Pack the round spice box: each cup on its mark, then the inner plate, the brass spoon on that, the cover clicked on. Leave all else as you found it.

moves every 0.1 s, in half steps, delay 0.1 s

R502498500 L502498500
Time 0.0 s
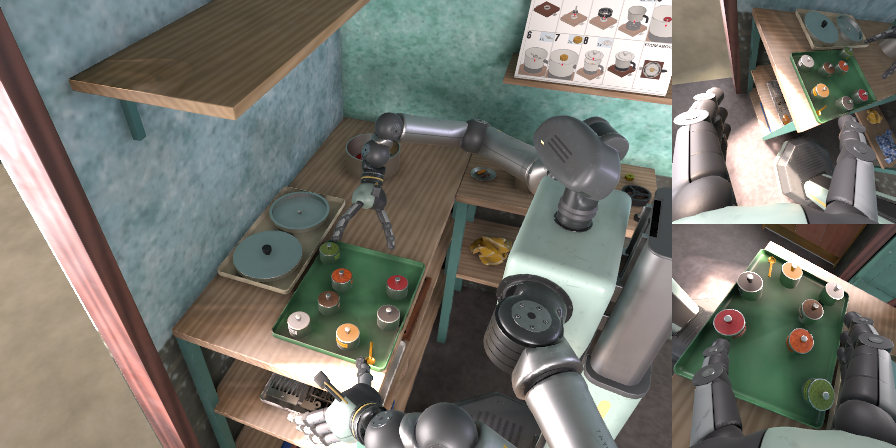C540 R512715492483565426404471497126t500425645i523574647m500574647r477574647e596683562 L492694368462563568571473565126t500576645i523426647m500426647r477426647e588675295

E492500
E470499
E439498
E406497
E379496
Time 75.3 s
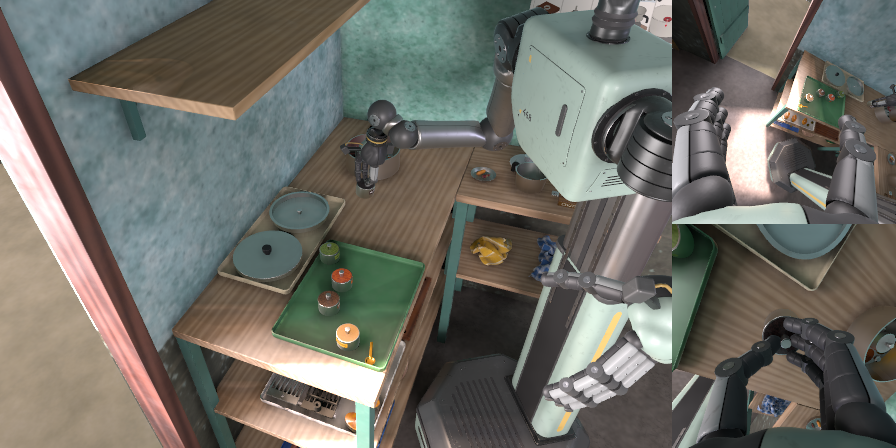C540 R516712560485598514484484597009t500488645i523509645m500514647r477509645e606678557 L564619341428563529515473595126t500576645i523426647m500426647r477426647e684600345

R491498609500518496500
R490498611500520496500
R491498609500520496500
R492496611499520494500
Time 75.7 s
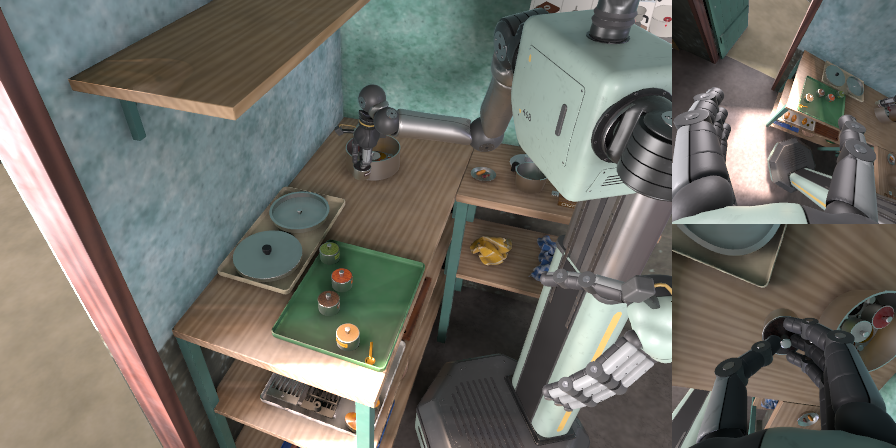C540 R515712581489598515496485599009t500488645i523509645m500514647r477509645e601678557 L564619341428563529515473595126t500576645i523426647m500426647r477426647e684600345

R493496612498520495500
R491496609498518495500
R491498609498518495500
R492498611496520495500
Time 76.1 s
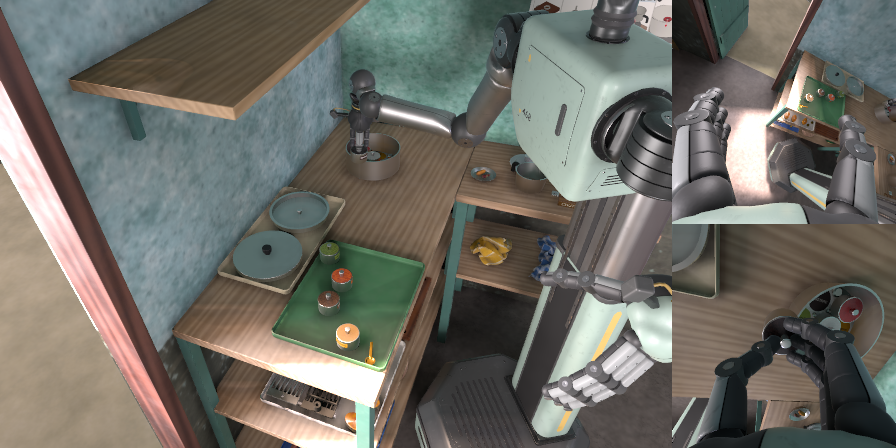C540 R513712605496599513510487599009t500488645i523509645m500514647r477509645e589676559 L564619341428563529515473595126t500576645i523426647m500426647r477426647e684600345

R492500602496518495500
R494502590498516495500
R498508564498512496500
R500512539499508498500m500490496
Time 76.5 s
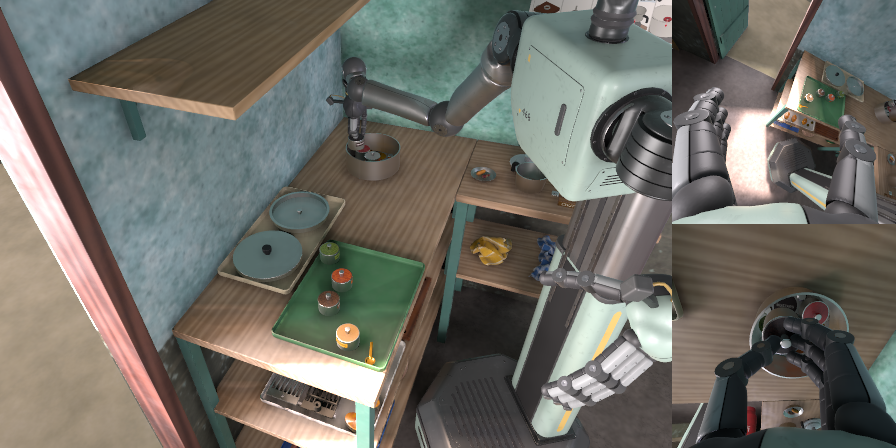C540 R511714627502600509523491597009t500488645i523509645m500514647r477509645e572668565 L564619341428563529515473595126t500576645i523426647m500426647r477426647e684600345

R500508515
R502500505
hold
hold
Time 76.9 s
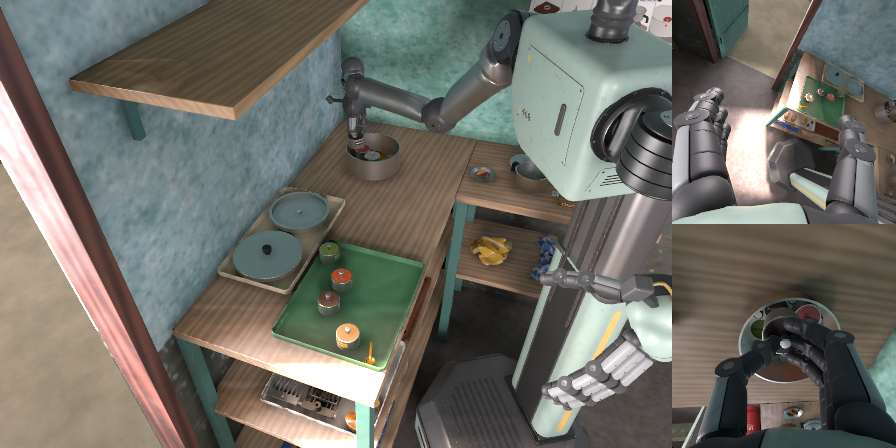C540 R511715629503600509524491597009t500488645i523509645m500514647r477509645e570667565 L564619341428563529515473595126t500576645i523426647m500426647r477426647e684600345

hold
hold
hold
R498508495
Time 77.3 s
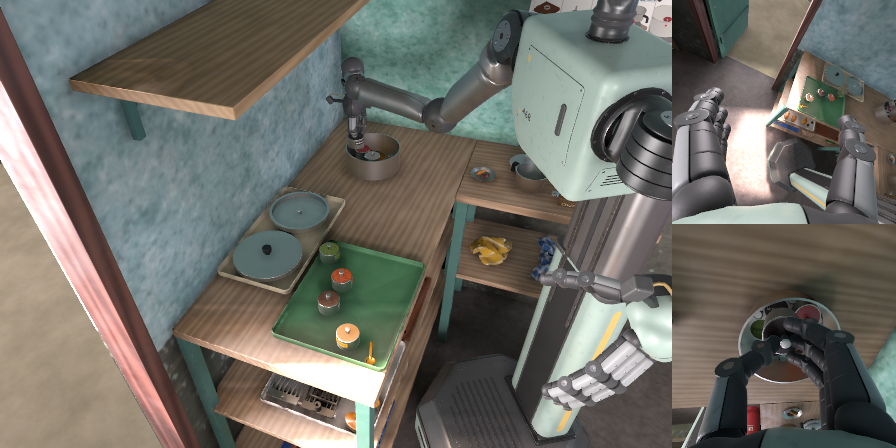C540 R511715629503600509524491597009t500488645i523509645m500514647r477509645e570667565 L564619341428563529515473595126t500576645i523426647m500426647r477426647e684600345

R498524490500502500500
R499542492
R501554497
R502558499501500502500
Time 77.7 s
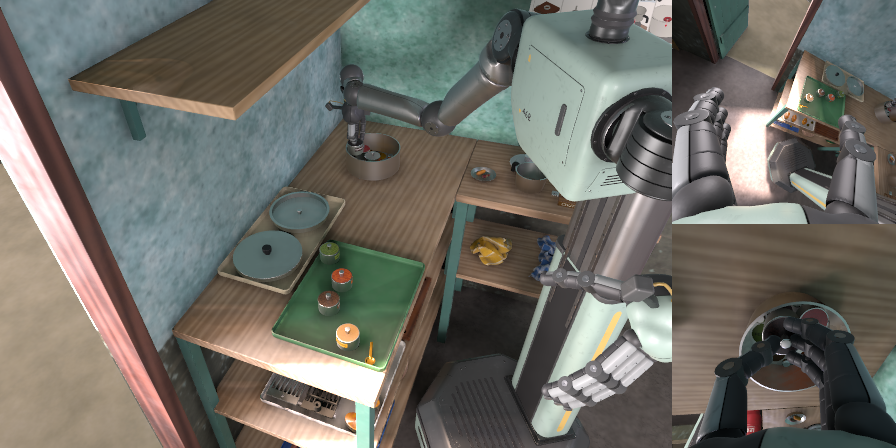C540 R510722628503600509525491596009t500488645i523509645m500514647r477509645e569668562 L564619341428563529515473595126t500576645i523426647m500426647r477426647e684600345

R503558501
R503544501
R504532500
R503518501
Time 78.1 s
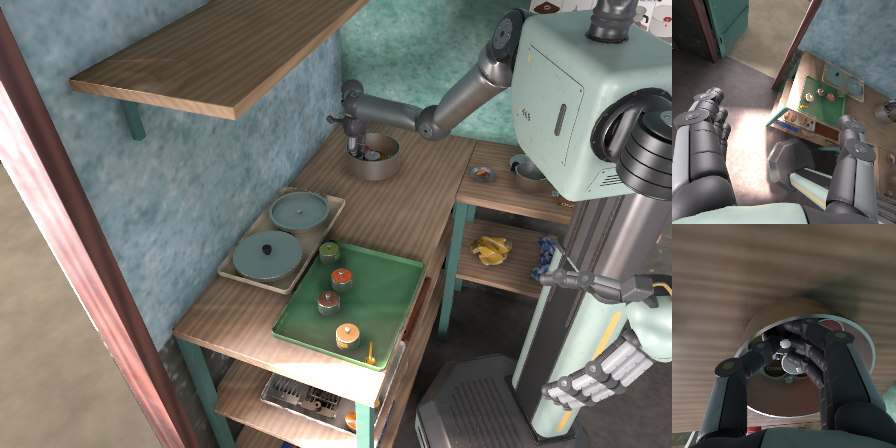C540 R510734628502600509525491596009t500488645i523509645m500514647r477509645e565669558 L564619341428563529515473595126t500576645i523426647m500426647r477426647e684600345

R503508501
R503502501
hold
R502498499
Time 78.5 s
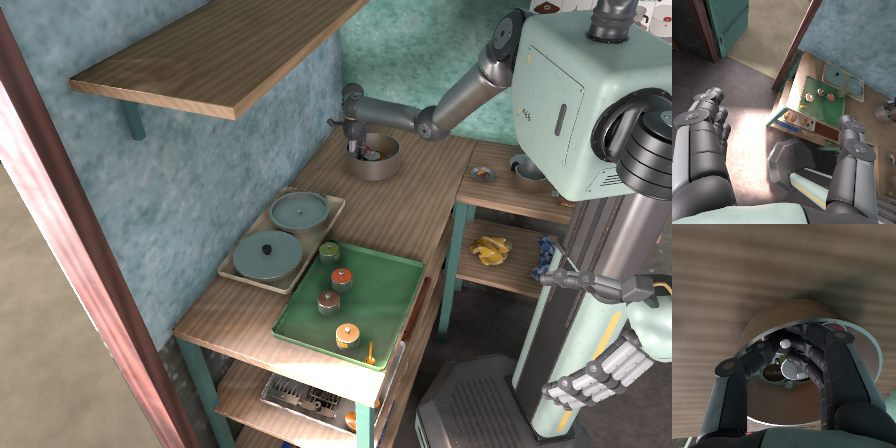C540 R510736628502600509525491596009t500488645i523509645m500514647r477509645e564669557 L564619341428563529515473595126t500576645i523426647m500426647r477426647e684600345

hold
Rt500503499m500492497
R503500501t500501500m500497499
R503502501t500499500m500501500
Ri500501500r500501500
R502500499t500499500i500502500m500501500r500502500
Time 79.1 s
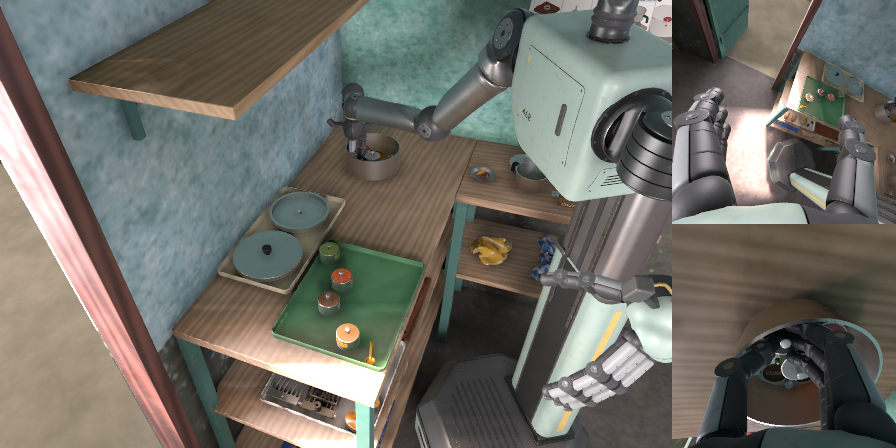C540 R510736628502600509525491596011t500487645i523509645m500516648r477509645e564669557 L564619341428563529515473595126t500576645i523426647m500426647r477426647e684600345

R502496499t500498500m500501500
R501492502t500496500i500504500m500503500r500504500
R501474502t500492500i500507500m500505499r500507500
R502454499i500507501m500503499r500507501
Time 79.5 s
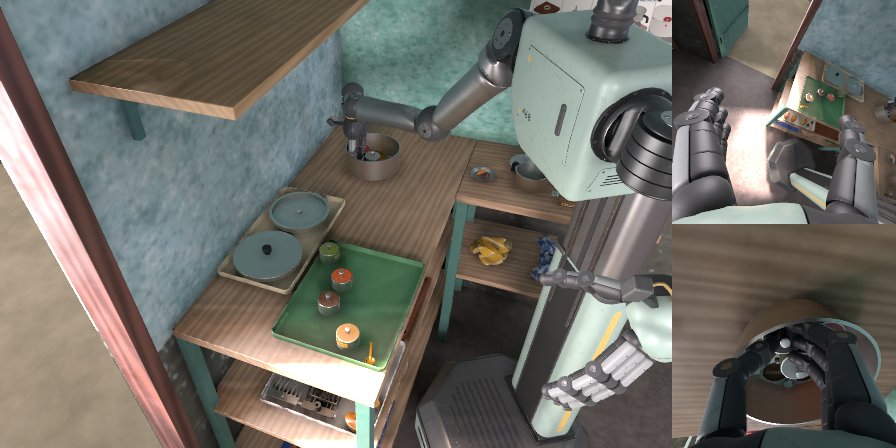C540 R510735628502600509525491596015t500485645i523512645m500517648r477512645e564669557 L564619341428563529515473595126t500576645i523426647m500426647r477426647e684600345

R502432495503496503500t500495500
R501418487507488506500t500498500i500503501r500503501
R496428460513480510500m500499500r500502501
R490448432515474513500
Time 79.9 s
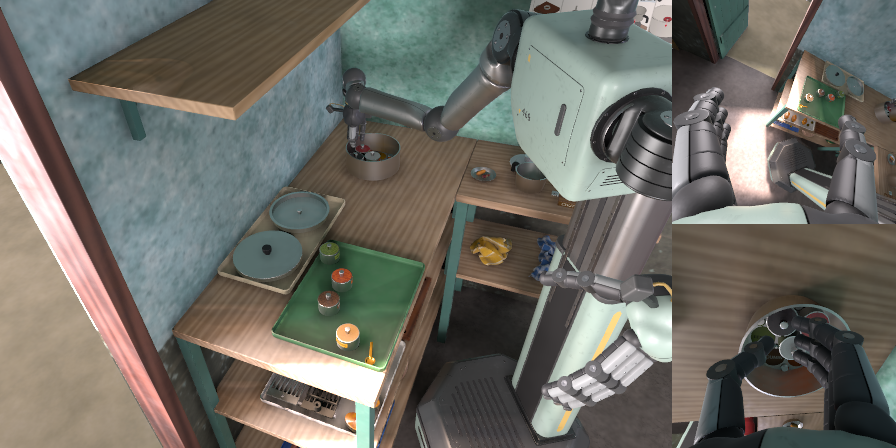C540 R510720626498599514520487597022t500479645i523518646m500520647r477518646e570671560 L564619341428563529515473595126t500576645i523426647m500426647r477426647e684600345

R487472412515470515500i500501500
R485488402515470515500
R484498395515468513500
R483500396513468514500
